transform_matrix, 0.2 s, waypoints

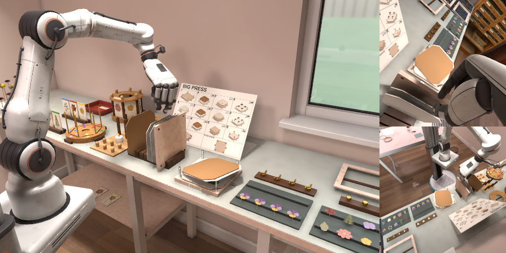R 542 -232 258, -2 19 -98, -39 -91 -17, 3, tips 21 49 177, 23 84 178, 9 61 105, -14 58 93, -30 56 84. Base. Camera -538 -658 664, 88 25 -39, 27 -96 -2
matrix: 0.921 -0.389 -0.015 0.542 -0.380 -0.906 0.186 -0.232 -0.086 -0.166 -0.982 0.258; gripper: 0.003; thumb: 0.021 0.049 0.177; index: 0.023 0.084 0.178; middle: 0.009 0.061 0.105; ring: -0.014 0.058 0.093; little: -0.030 0.056 0.084
base: 0.000 0.000 0.000

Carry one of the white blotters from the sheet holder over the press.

matrix: 0.940 -0.340 -0.014 0.565 -0.339 -0.940 0.034 -0.210 -0.025 -0.027 -0.999 0.251; gripper: 0.002; index: 0.022 0.084 0.178; middle: 0.008 0.061 0.105
base: 0.000 0.001 0.000
